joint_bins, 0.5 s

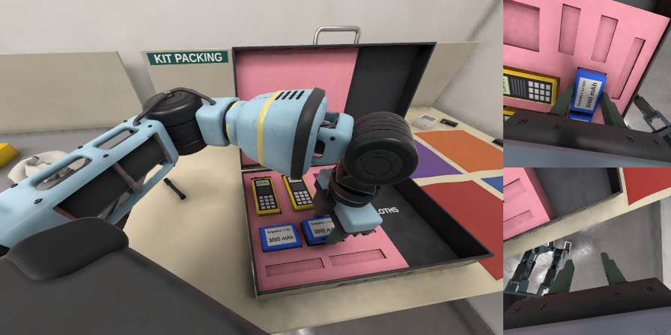R joints 128 69 -73 129 106 -106 37, 381 -306 161, 0 0 -100, 42 -91 0, 50. L joints 124 8 -85 100 93 -95 35, 427 -37 86, 0 0 -100, -84 -54 0, 49. Torso joints 341. Base. Head 25 44. Camera 210 34 424, 65 30 -70, 42 -91 0

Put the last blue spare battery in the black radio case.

128 128 128 128 128 128 128 116 127 129 127 129 127 129 128 91 128 128 128 128 128 128
